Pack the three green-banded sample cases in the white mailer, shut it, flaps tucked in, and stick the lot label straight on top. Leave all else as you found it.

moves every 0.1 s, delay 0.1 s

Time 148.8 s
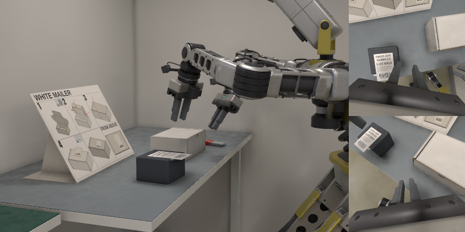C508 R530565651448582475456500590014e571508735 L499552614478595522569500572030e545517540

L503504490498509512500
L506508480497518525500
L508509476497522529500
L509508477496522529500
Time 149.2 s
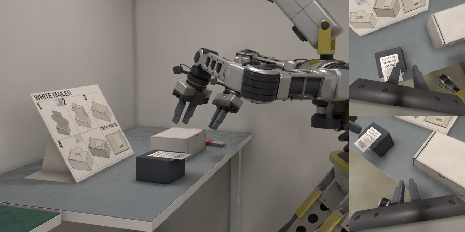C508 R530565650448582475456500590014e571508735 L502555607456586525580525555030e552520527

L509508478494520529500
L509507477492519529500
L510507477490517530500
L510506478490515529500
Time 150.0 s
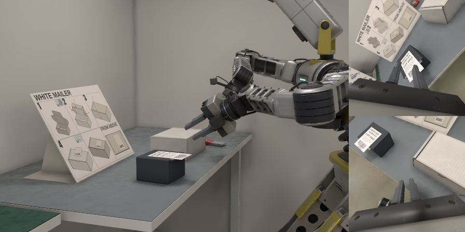C508 R530565651448582475456500590014e571508735 L508559593421550536558580515030e575529505

L501501496498501503500
L501501496498501504500
L501501497499502504500
L502500498499502504500
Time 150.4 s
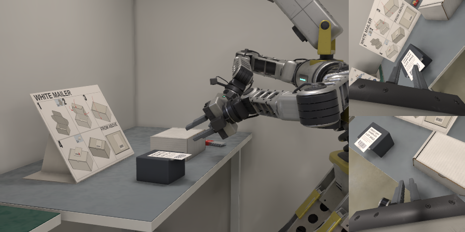C508 R530565651448582475456500590014e571508735 L509559591419547536554584511030e577529504

L502501499498502504500e506510498
L501501498498501504500e507515498
L501501496498501505500e510517498
L502500501498503505500e511525499
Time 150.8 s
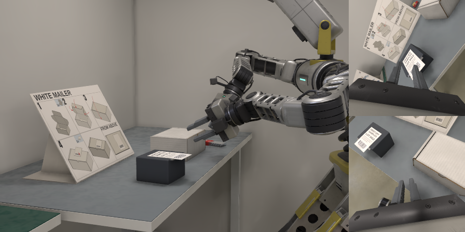C508 R530565651448582475456500590014e571508735 L509560590417543537548587508030e581535503

L503499506499504505500e511536504
L502500502499502504500e515542507
L501501492498500504500e524544508
L501501492498501506500e530551514
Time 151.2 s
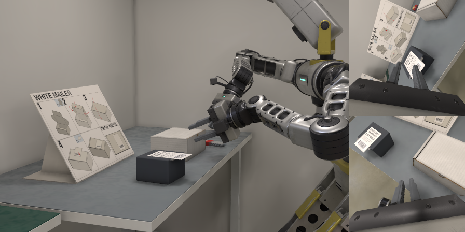C508 R530565651448582475456500590014e571508735 L510560590416538539543590504030e588552505

L502502491497501508500e536555521
L502503490496501508500e536546521
L502502490496502509500e532531516
L502502492497502509500e527521512
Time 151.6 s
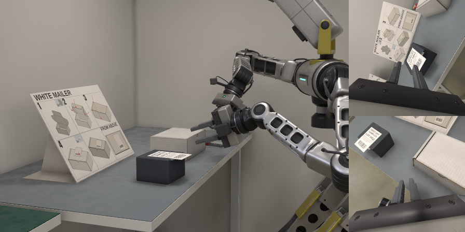C508 R530565651448582475456500590014e571508735 L511561586413530540532595498030e602570513

L503502493497502509500e525515509
L503501494496502509500e522509507
L503501495497502507500e517505504
Le509502502
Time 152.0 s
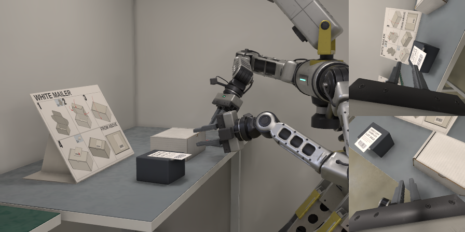C508 R530565651448582475456500590014e571508735 L513561584411521541520598492030e612575516

hold
L500500500500500500500
hold
R497498508500500499516 L499508501e504505505
R489494527502502496500 L496527502e514516518
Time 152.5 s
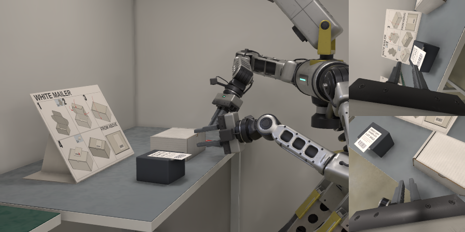C508 R530565651449582475456500590014e572508736 L513562583411521541519598492030e613576517

R482490544503503494500 L490538505e514523528
R480488549503503493500 L479532510e498524532
R480489550502503492500 L475520514e486520530
R480489550503504492500 L482509510e487513521
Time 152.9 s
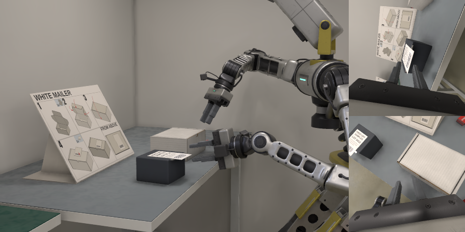C508 R522561669455587480459500591030e584508743 L506575587411521541519598492030e613585530

R480488549503504493500 L492502504499500500470e494506511
R481488548503503493500 L497500500e498502504
R480488549503503493500 L500496500500500500500e499501502
R480488550503503493500 L502490499e499502505
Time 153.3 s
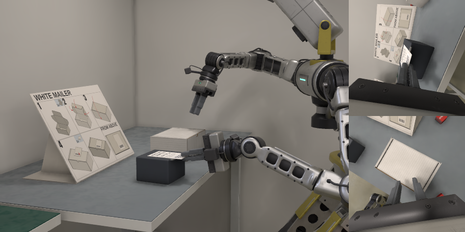C508 R513555691465592486464501593030e587508745 L503575588411520541518598491000e611587533

R483490541503503494500 L505476498e495503506
R492494521 L507459498500500499500e485499501
R498499505 L506454505498500495500e466494498
L505461518494500488500e443491506
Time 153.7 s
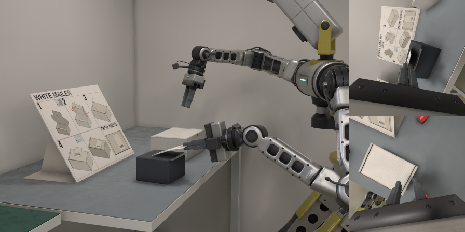C508 R507552704471595489467501595030e586507745 L505563588412522541520597491000e604587534

L504471529492500482500e424487521
L504477536490499478500e415478536
L505480539489499476500e417465545
L506478542489499478500e425451542
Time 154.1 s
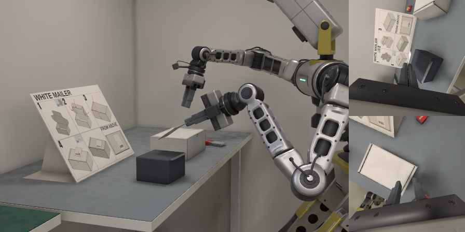C508 R507552704470595490468500595030e586507745 L506550602422550536546586480000e569577547

R500500500 L506476543490499481500e436441535
L505474543493499487500e452442529
L504475544497499493500e466446525
R500500500 L504484548499499497500e477455521
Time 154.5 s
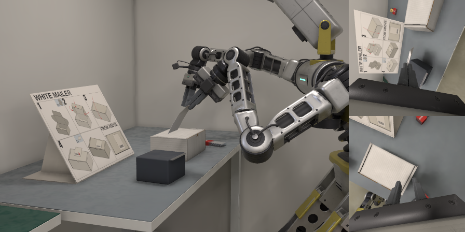C508 R507552705470595490468500595030e586507745 L508540621436572527566569471000e547552561

L503495551e484462519
L502509550501500501500e491474518
L501521547502500503500e495482515
L501526546505500509500e497486511
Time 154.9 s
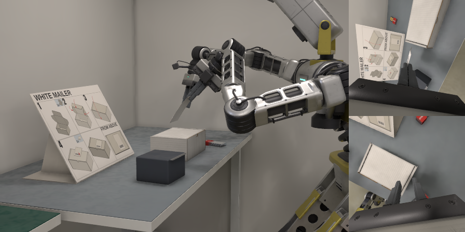C508 R507552705470595490468500595030e586507745 L509540642436573525567569472000e542539569

L500526547507500515500e497486510
L499525547509500520500e499489517
L499523547511500524500e500487523
L502520543511501523500e500465530
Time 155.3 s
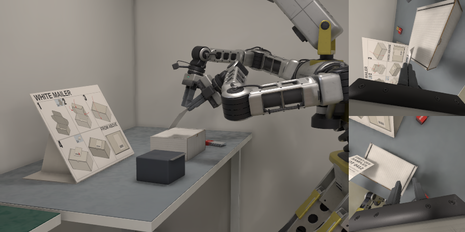C508 R507552705470595490468500595030e586507745 L508551662420552530548585480000e541533577

Re499502500 L503517536509501520500e505445542
L501514530508501518500e515446551
L499509518506501511500e514469536
L500504506
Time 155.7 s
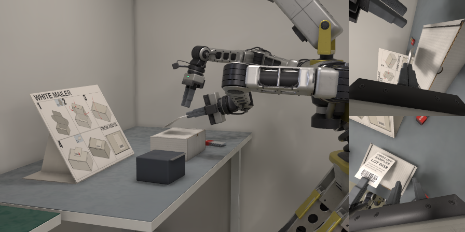C508 R507552705470595490468500595030e586508745 L508558677409522535520598492000e545513595

hold
hold
hold
hold
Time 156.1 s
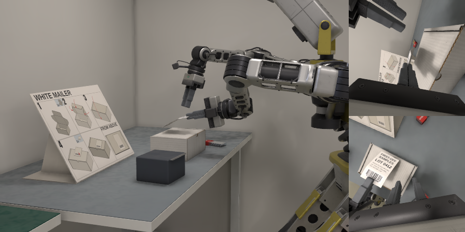C508 R507552705470595490468500595030e586508745 L508558677409521535520598493000e545513595

hold
hold
L501500500
hold
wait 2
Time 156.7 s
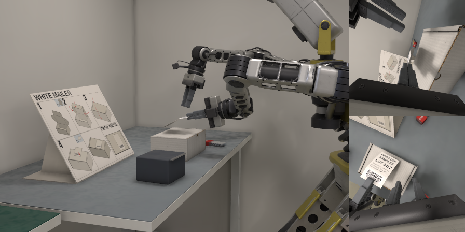C508 R507552705470595490468500595030e586508745 L509558677409521535520598493000e545513595

R488509487500505499500 L501511500e502503506
R477517474500510499500 L502520499500499501500e504506511
R473521468501511499500 L502519499e504505510
R474520469501511499500 L501513500e502505505
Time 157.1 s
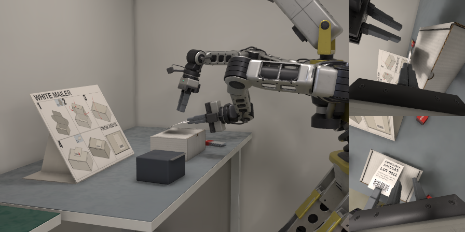C508 R499558695471595493479500598030e576506738 L509565677408520535519598493000e547515599

R473519469500511500500 L500511500e502503505
R475521471500510500500 L500510499e502503505
R485524482500506500500 L500505500e501500502
R495526494
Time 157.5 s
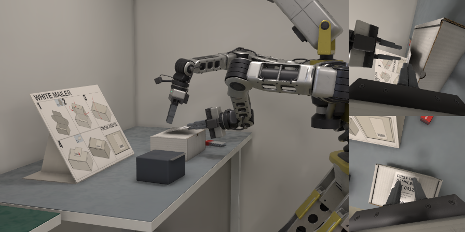C508 R490568684471596498492500600030e564508727 L509568677408520534519598493000e547516600

R500521501
R501515501
R500507500
L501500500500500500513
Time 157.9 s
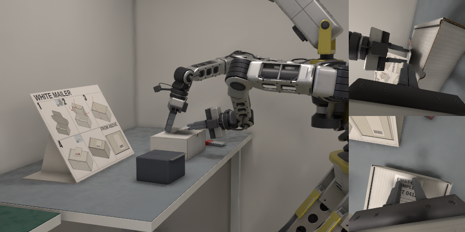C508 R489573684470595497492500600030e563510728 L509568677408520535519598493000e547516600

hold
hold
hold
L503500499
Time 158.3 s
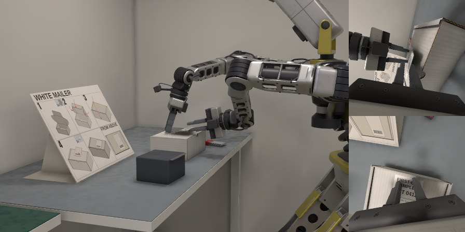C508 R489573684470595498492500600030e563510727 L509568677408520534519598493013e547516600

L517500493
R501505500 L529497485500500500540
R502499500500500499500 L518485476500500500540
R506494498500500497500 L499474469500500500524
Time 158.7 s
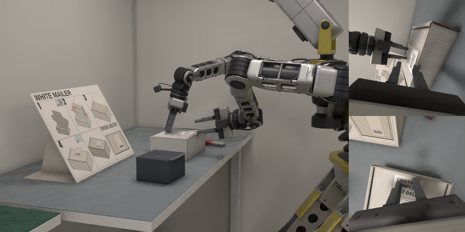C508 R490573684471596498492500600030e563510727 L518566671409520535519598493053e546513597

R518494492500500492500 L492467465
R530500488501500487500 L495464465
R523507492501500491500e498497497 L496464465
R509511497500500496500 L497467468
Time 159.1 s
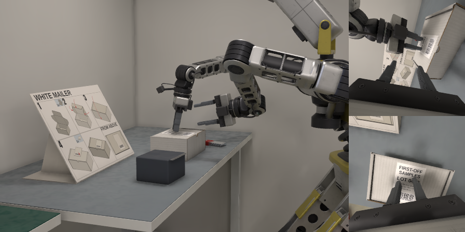C508 R499573680484599499493500600030e563508727 L516551656409520535519598493055e544499581

R501508500 L498480481
R500504500 L499494494
R502498500
R506493498500500498500
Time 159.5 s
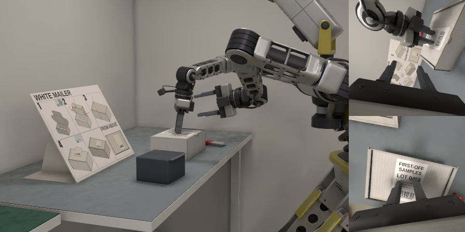C508 R500574680485599499493500600030e563508727 L516545651409520535519598493055e545495575

R519494493500500492500
R531501489500500488500
R523508492500500491500
R509511497500500496500
